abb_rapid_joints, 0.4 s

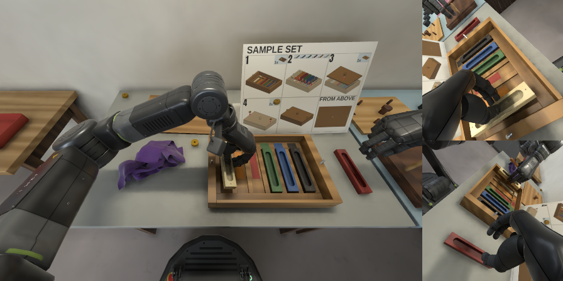R joints 94 87 -76 90 127 -95 -84, 383 -453 111, 1 0 -100, -2 100 0, 34, tips 15 22 125, 24 71 125, 6 72 126, -10 40 66, -22 39 59. L joints 81 14 -66 106 81 -87 -3, 382 -64 71, -4 19 -98, 1 98 19, 3, tips 15 -38 124, 23 -56 125, 6 -54 125, -10 -43 56, -22 -42 51. Torso joints 175. Base. Head 0 43. Camera 161 -4 467, 60 0 -80, 0 -100 0
T_ROB_R: MoveAbsJ [94.0,86.8,-75.9,89.8,126.5,-95.1,-84.0], vmax, fine, tool0;
T_ROB_R: g_MoveTo 34.1;
T_ROB_R: Set_thumb [15.2,22.4,124.5];
T_ROB_R: Set_index [24.3,71.0,125.2];
T_ROB_R: Set_middle [6.5,72.0,125.7];
T_ROB_R: Set_ring [-9.7,40.2,65.7];
T_ROB_R: Set_little [-21.6,39.1,59.2];
T_ROB_L: MoveAbsJ [81.5,13.7,-66.4,106.4,80.9,-86.9,-2.6], vmax, fine, tool0;
T_ROB_L: g_MoveTo 2.5;
T_ROB_L: Set_thumb [14.9,-37.6,124.2];
T_ROB_L: Set_index [23.3,-55.8,125.1];
T_ROB_L: Set_middle [6.1,-54.4,125.0];
T_ROB_L: Set_ring [-10.0,-42.5,56.0];
T_ROB_L: Set_little [-21.8,-41.5,50.6];
Set_torso [175.3];
Set_base [0.0,0.0,0.0];
Set_head [-0.1,43.1];

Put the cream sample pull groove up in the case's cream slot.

T_ROB_R: MoveAbsJ [93.9,86.8,-75.9,89.7,126.5,-95.1,-84.1], vmax, fine, tool0;
T_ROB_R: g_MoveTo 34.2;
T_ROB_R: Set_thumb [15.2,22.2,124.5];
T_ROB_R: Set_index [24.3,70.5,125.3];
T_ROB_R: Set_middle [6.4,72.4,125.6];
T_ROB_R: Set_ring [-9.7,40.1,65.3];
T_ROB_R: Set_little [-21.3,39.1,58.5];
T_ROB_L: MoveAbsJ [79.0,14.4,-68.0,106.7,78.4,-84.9,-3.6], vmax, fine, tool0;
T_ROB_L: g_MoveTo 0.0;
T_ROB_L: Set_thumb [15.8,-47.8,120.3];
T_ROB_L: Set_index [22.7,-51.8,123.3];
T_ROB_L: Set_middle [5.5,-49.0,122.6];
T_ROB_L: Set_ring [-10.1,-42.7,55.8];
T_ROB_L: Set_little [-21.4,-41.6,50.6];
Set_base [0.1,0.0,0.0];
Set_head [-0.2,43.1];
